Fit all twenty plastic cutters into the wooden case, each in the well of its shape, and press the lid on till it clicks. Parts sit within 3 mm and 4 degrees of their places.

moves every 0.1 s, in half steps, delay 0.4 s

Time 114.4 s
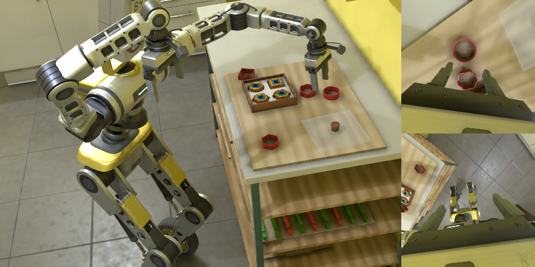C538 R456709567500600500447500415110e392680544 L584796678509599492441499420069e514738709

hold
L501512502
L501522502
L500522500
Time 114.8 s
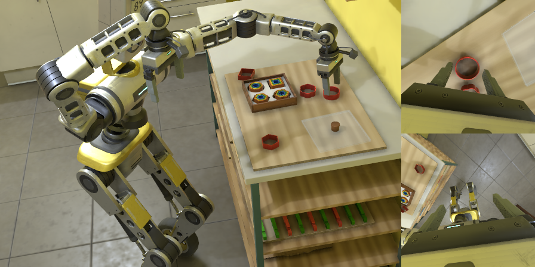C538 R456709567500600500447500415110e392680544 L589800676510599492441500420069e516740705

L500514500
hold
L500502500500500500488
hold
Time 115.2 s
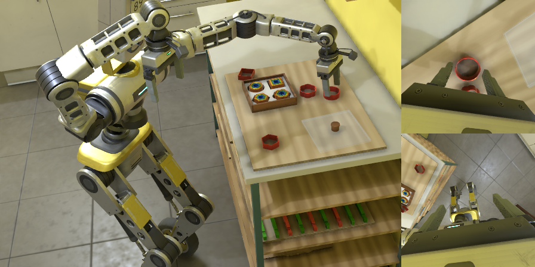C538 R456709567500600500447500415110e392680544 L589803677510599493441500419069e516741705

hold
hold
L500496500
L500476500
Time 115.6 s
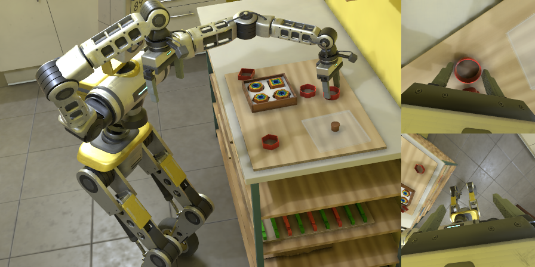C538 R456709567500600500447500415110e392680544 L589804677510599493441500419059e516741705

L498452501
L492442502
L484450504
L459472512
L429490520
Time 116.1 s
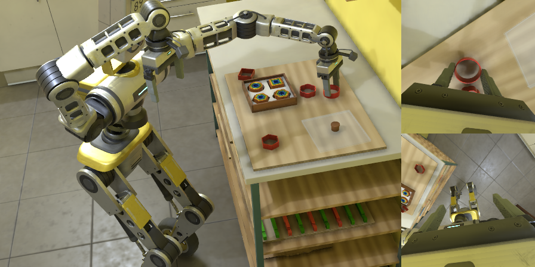C538 R456709567500600500447500415110e392680544 L589797677510599493441500419059e516739705

L400498528
L383500530
L372502531
L372500531
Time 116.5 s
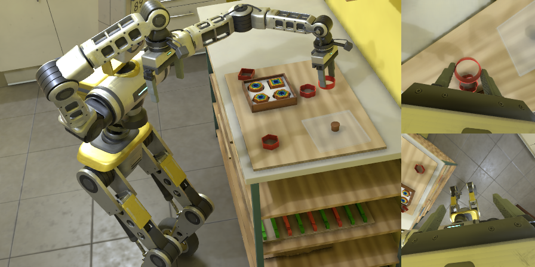C538 R456709567500600500447500415110e392680544 L578792680510599493441500419059e510737716

L371500534
L373500533
L381502531e410534548
L393502527e415540536
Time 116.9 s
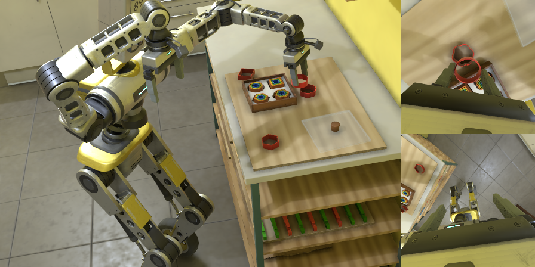C538 R456709567500600500447500415110e392680544 L551792686511599493441501419059e493742735

L416508520e429528527
L445514515e450516516
L472512507
L492504502
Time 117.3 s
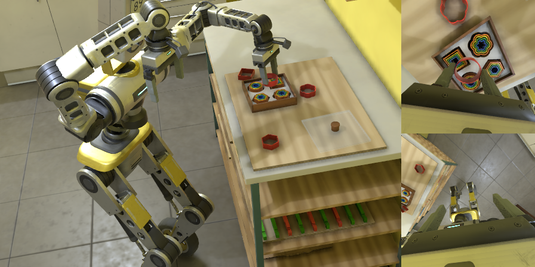C538 R456709567500600500447500415110e392680544 L527792692511599493441500419059e474749746

hold
hold
L500506500
L500512500499500498500
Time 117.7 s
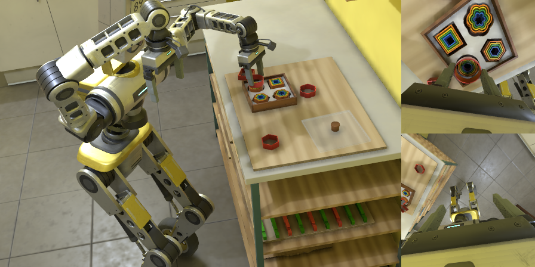C538 R456709567500600500447500415110e392680544 L521794693510599493441500419059e467752748

L500518500
L498522501
L500524500
L500524500
L500518500
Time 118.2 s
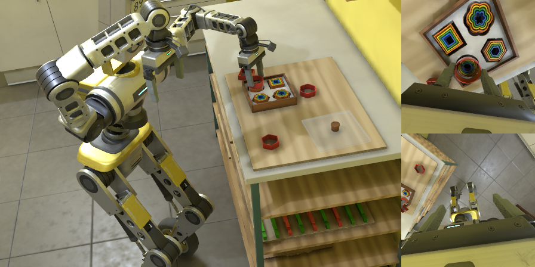C538 R456709567500600500447500415110e392680544 L522795693511599492441500419059e466752749

L501510502
L500504500
L500502500
hold
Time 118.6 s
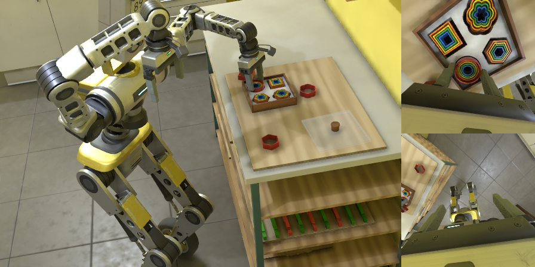C538 R456709567500600500447500415110e392680544 L521801693511599492441500419059e465751749

hold
L500502500500500500505
hold
hold
hold
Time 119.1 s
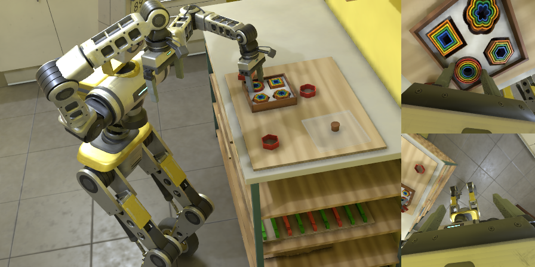C538 R456709567500600500447500415110e392680544 L522801693511599492441500419059e465751749

L500490500
L500470500
L501464497
L500476491
L502490472500498500500
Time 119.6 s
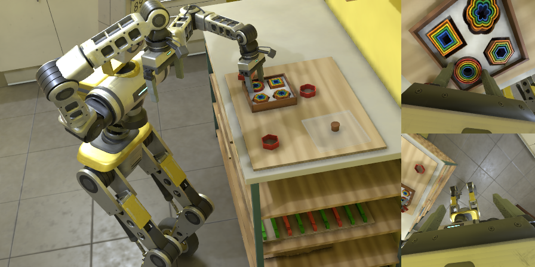C538 R456709567500600500447500415110e392680544 L521801693511599492441500419064e465751749

L503496445499496498500
L504500415498496496500
L507500394496494497500
L509500381496492497500
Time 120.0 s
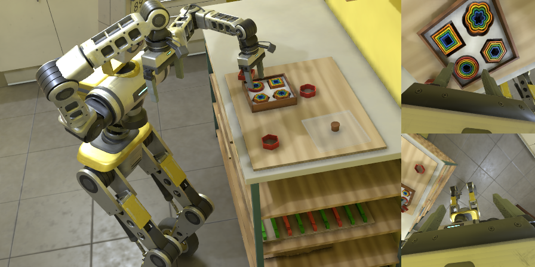C538 R456709567500600500447500415110e392680544 L522795689511599492442500419064e468750748

L509500377496492496500
L508500377496494496500e599460416
L508498377497494495500
L509498377497492495500
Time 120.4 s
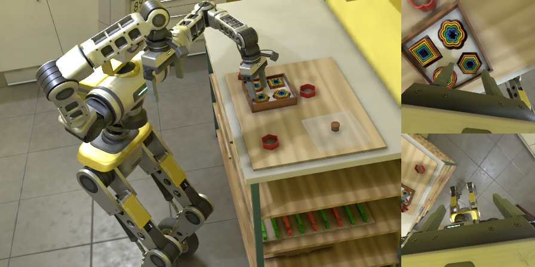C538 R456709567500600500447500415110e392680544 L523795670513599491445500417064e487744740

L508500377496492496500
L508498382496492496500e558474388
L507498389497494495500e545478390
L505508408498496496500e531488406
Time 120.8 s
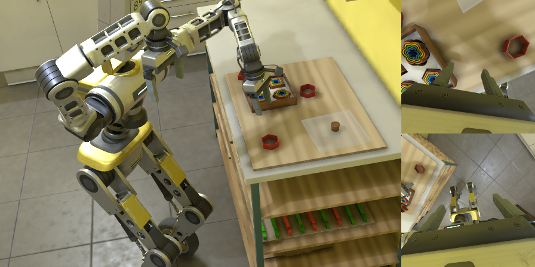C538 R456709567500600500447500415110e392679544 L525795643517598491449501414064e507737720

L502526434496496497500
L503528462
hold
L501502497
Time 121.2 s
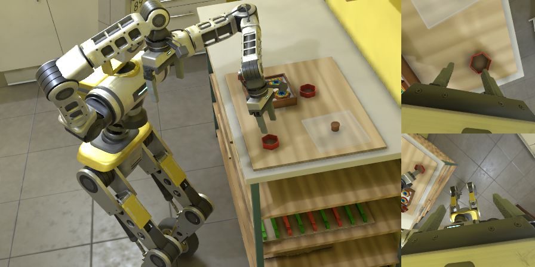C538 R456709567500600500447500415110e392680544 L527796620521597490453501411064e518732697

hold
hold
L501512502
L501522502
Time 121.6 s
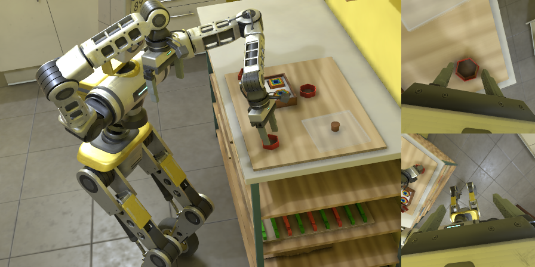C538 R456709567500600500447500415110e392680544 L527799615522597489455500411064e519734692

L501522502
L500514500
hold
L500502500
L500500500500500500487
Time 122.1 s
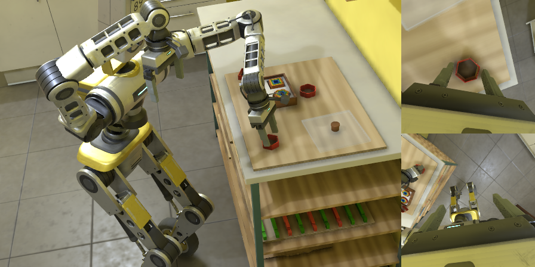C538 R456709567500600500447500415110e392680544 L527802615522597489455500411064e519735692

hold
hold
hold
L500496500
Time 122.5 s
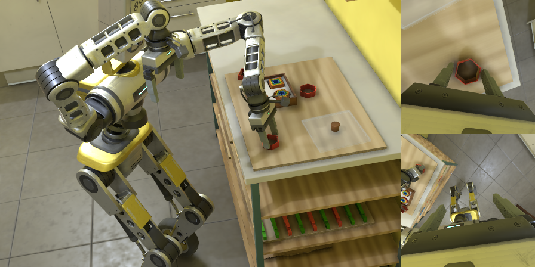C538 R456709567500600500447500415110e392680544 L527804615522597489455500411062e520736692

L500476500500500500497
L500452500
L500444504
L500450513500502500500
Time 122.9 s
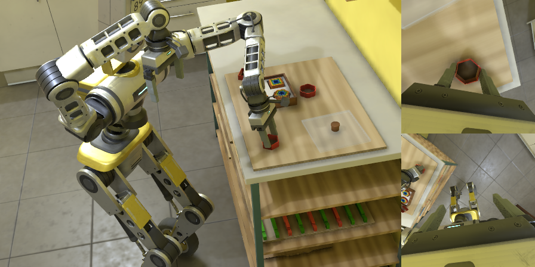C538 R456709567500600500447500415110e392680544 L527803615522597489455500411053e519736692

L498470537500508500500
L498490562501514502500
L497500587500518500500
L498500602500522500500
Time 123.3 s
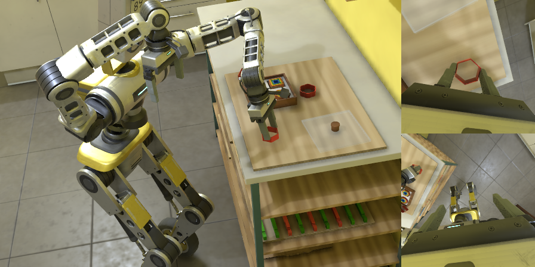C538 R456709567500600500447500415110e392680544 L527793617522597489454500411053e518732694

L497500609502522499500
L495500610502522499500
L497500609500524500500
L497500609501524502500
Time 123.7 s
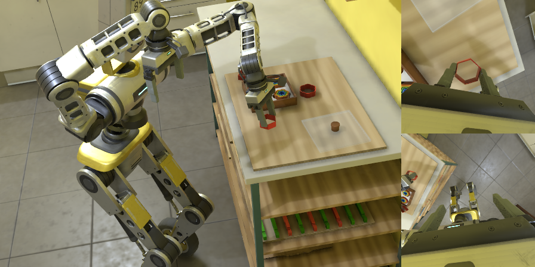C538 R456709567500600500447500415110e392680544 L527792637520597485441500419053e511735713

L496500603503522501500
L497502591502520499500
L498508571500514500500e433530536
L499514547500510500500
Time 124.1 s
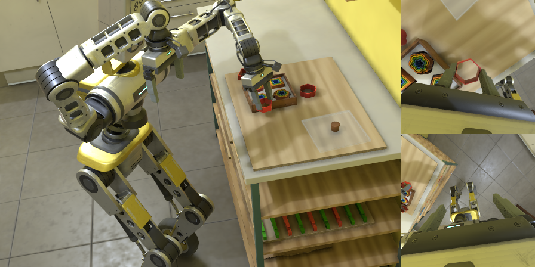C538 R456709567500600500447500415110e392680544 L526792657517597483430500429053e494742735

L500512522
hold
hold
hold
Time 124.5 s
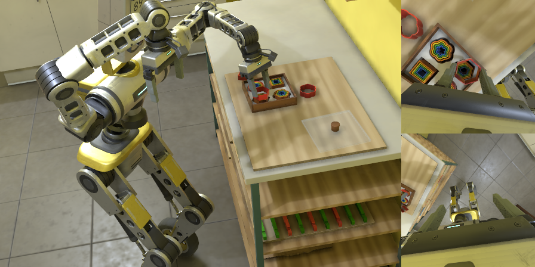C538 R456709567500600500447500415110e392680544 L525793673515597480422500438053e479748744

L501504502
L501510502
L500518500499500498500
L498522501
L498524501
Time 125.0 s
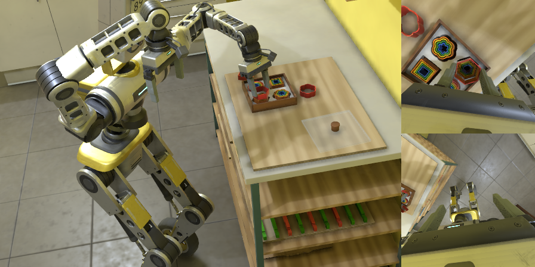C538 R456709567500600500447500415110e392680544 L525794673515597481422500438053e478748745

L500524500
L502518499
L500510500
hold
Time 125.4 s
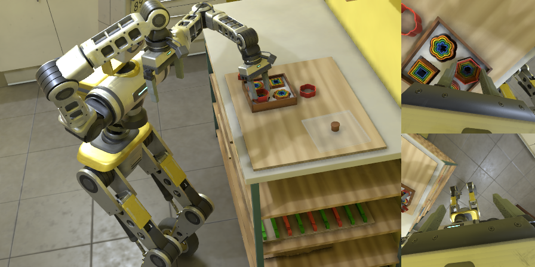C538 R456709567500600500447500415110e392680544 L525798674516597481422501438053e477748745

L500502500
hold
hold
L500502500500500500504
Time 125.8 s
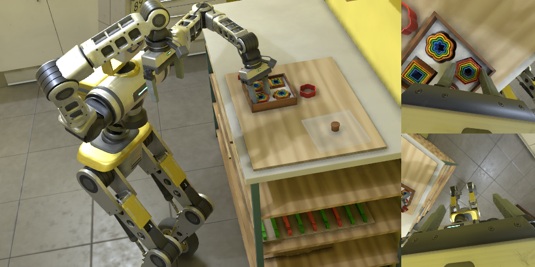C538 R456709567500600500447500415110e392680544 L525801674516597481422501438053e477748745

hold
L500490500
L500470500
L499462503
L497474508500498500500
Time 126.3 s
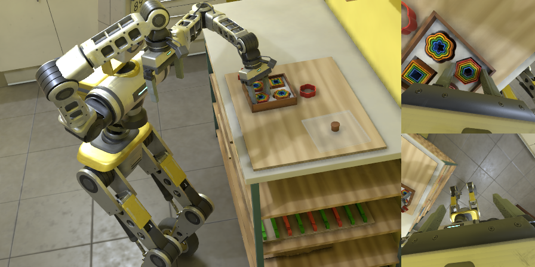C538 R456709567500600500447500415110e392680544 L525801674516597480422500438057e477748745

L495490525501490502500
L492498551504482503500
L485500577504474504506e435524522
L478500598505468506500e419528521
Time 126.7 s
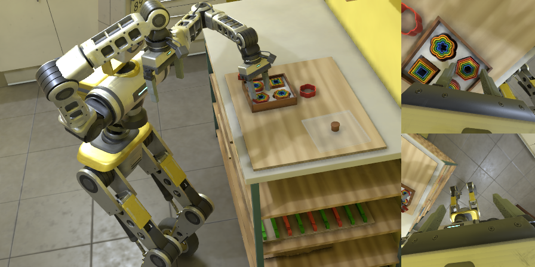C538 R456709567500600500447500415110e392680544 L524795675516597481423500437057e476748745

L477500610506464508500e416530516
L477500615506462508500
L478502612506464508500
L479502605505466506500
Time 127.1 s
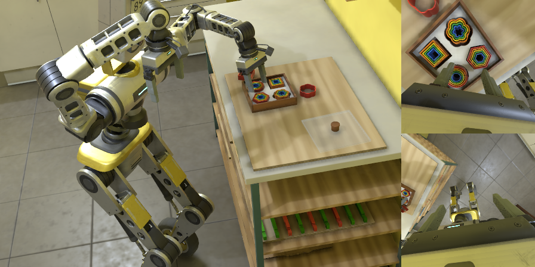C538 R456709567500600500447500415110e392680544 L521795689516598486435500424063e464752749

L482506585505472506500e451510500
L489512562503478505500
L493514535502488504500
L496508515
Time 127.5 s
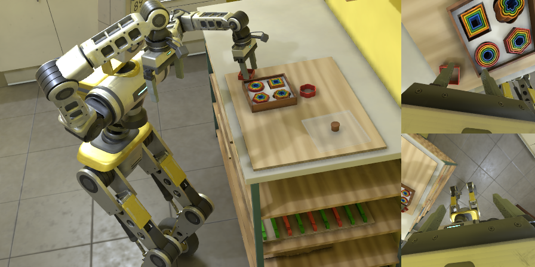C538 R456709567500600500447500415110e392680544 L516795713513599493457500410063e447756750

hold
hold
L502510499
L502520499
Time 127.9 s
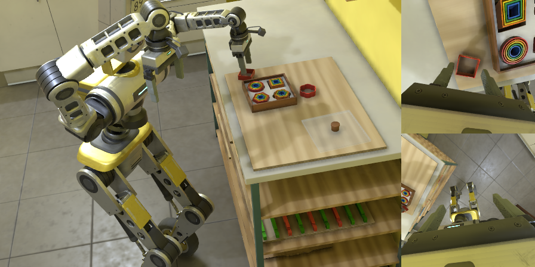C538 R456709567500600500447500415110e392680544 L514797722511599496466500406063e442757750

L502526499
L499526498
L500518500
L500510500
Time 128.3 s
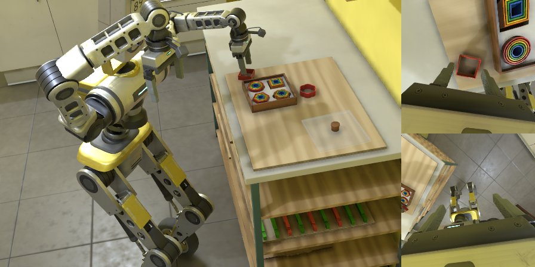C538 R456709567500600500447500415110e392680544 L514800722511599496466500406063e442757750

L500506500
L500504500500500500488
hold
hold
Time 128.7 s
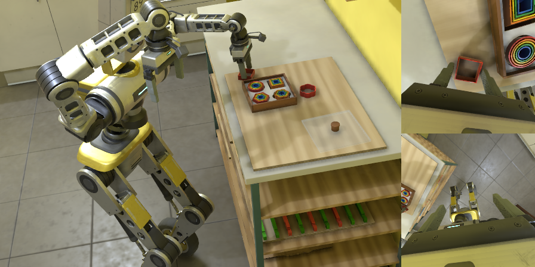C538 R456709567500600500447500415110e392680544 L514803722511599496466500406063e442757750

hold
L500496500
L500474500500500500497e506502499
L501452497e507504501
L504444494500498500500
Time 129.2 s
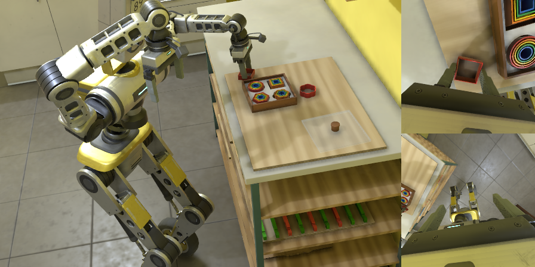C538 R456709567500600500447500415110e392680544 L514804722511599496466500406053e441757750

L511450490500494500500
L528470475500484500500
L546490454500474500500
L564500436500464500500e593482493
